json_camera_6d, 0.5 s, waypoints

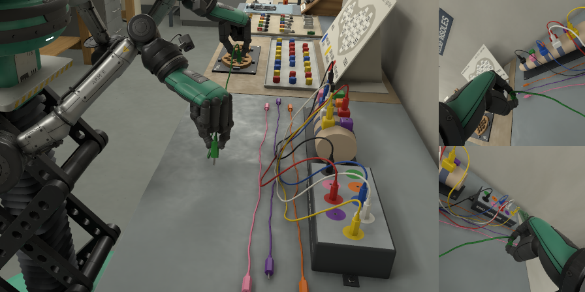R -8 -8 759, 11 95 29, 88 4 -47, 0, tips 15 37 123, 16 57 125, 7 45 62, -10 43 56, -22 42 51. L 49 -233 1074, 16 77 62, -96 26 -7, 0, tips 15 -36 124, 16 -57 126, 6 -45 63, -10 -42 56, -22 -41 51. Base. Camera 508, 1 -87 -49
{"right": {"position": [-0.008, -0.008, 0.759], "rotation": [0.463, -0.311, 0.830, 0.879, 0.042, -0.475], "gripper": 0.000, "thumb": [0.015, 0.037, 0.123], "index": [0.016, 0.057, 0.125], "middle": [0.007, 0.045, 0.062], "ring": [-0.010, 0.043, 0.056], "little": [-0.022, 0.042, 0.051]}, "left": {"position": [0.049, -0.233, 1.074], "rotation": [0.217, 0.590, -0.778, -0.964, 0.256, -0.075], "gripper": 0.000, "thumb": [0.015, -0.036, 0.124], "index": [0.016, -0.057, 0.126], "middle": [0.006, -0.045, 0.063], "ring": [-0.010, -0.042, 0.056], "little": [-0.022, -0.041, 0.051]}, "base": [0.000, 0.000, 0.000]}

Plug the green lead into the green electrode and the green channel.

{"right": {"position": [0.123, -0.048, 0.801], "rotation": [0.416, -0.661, 0.625, 0.896, 0.183, -0.404], "gripper": 0.000, "thumb": [0.019, 0.064, 0.110], "index": [0.021, 0.029, 0.111], "middle": [0.007, 0.045, 0.062], "ring": [-0.010, 0.043, 0.056], "little": [-0.021, 0.041, 0.051]}, "left": {"position": [0.162, -0.222, 1.020], "rotation": [0.161, 0.223, -0.961, -0.984, 0.115, -0.138], "gripper": 0.000, "thumb": [0.019, -0.065, 0.110], "index": [0.022, -0.027, 0.111], "middle": [0.006, -0.045, 0.063], "ring": [-0.010, -0.042, 0.056], "little": [-0.022, -0.041, 0.051]}, "base": [0.000, 0.000, 0.000]}
